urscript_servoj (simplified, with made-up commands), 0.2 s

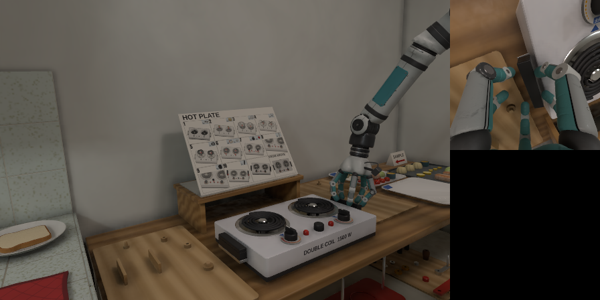R joints -22 28 118 24 30 -18, 495 226 77, 3 23 -97, 94 32 10, 66, tips 0 -41 147, 38 -14 146, 24 33 146, -24 34 146, -39 -12 147. Torso joints 694. Base. Camera -170 1054 446, 87 -46 -18, -48 -88 -5
servoj([-0.3760, 0.4839, 2.0597, 0.4142, 0.5209, -0.3136])
rq_move(148)
set_thumb([0.000, -0.041, 0.147])
set_index([0.038, -0.014, 0.146])
set_middle([0.024, 0.033, 0.146])
set_ring([-0.024, 0.034, 0.146])
set_little([-0.039, -0.012, 0.147])
set_torso([0.694])
set_base([0.000, 0.000, 0.0000])

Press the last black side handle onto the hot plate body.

servoj([-0.4338, 0.4846, 1.9982, 0.1512, 0.6092, -0.0260])
rq_move(155)
set_thumb([0.000, -0.038, 0.147])
set_index([0.042, -0.015, 0.148])
set_middle([0.022, 0.031, 0.146])
set_ring([-0.022, 0.031, 0.146])
set_little([-0.036, -0.012, 0.147])
set_base([0.000, 0.000, 0.0001])
